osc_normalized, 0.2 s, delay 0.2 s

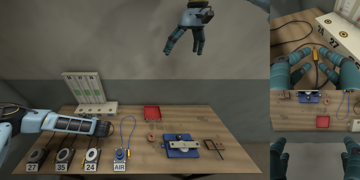R 532 -204 457, 0 0 -100, 0 100 0, 112, tips 19 -66 131, 19 66 131, -19 66 131, -19 -66 131. L 432 296 46, 43 68 -59, 84 -54 0, 14, tips 19 15 131, 19 -15 131, -19 -16 131, -19 16 131. Base. Camera 139 -1 581, 75 -1 -66, -1 -100 0

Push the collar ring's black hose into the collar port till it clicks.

[0.000, 0.000, 0.000, 0.000, 0.000, 0.000, -1.00, 0.000, 0.000, 0.000, 0.000, 0.000, 0.000, 0.000, 0.000, 0.000, 0.000, 0.000, 0.000, 0.004, 0.005, -0.009, 0.013, 0.002, 0.030, 0.74, 0.000, 0.000, 0.000, 0.000, 0.000, 0.000, 0.000, 0.000, 0.000, 0.000, 0.000, 0.000, 0.000, 0.000, 0.000]
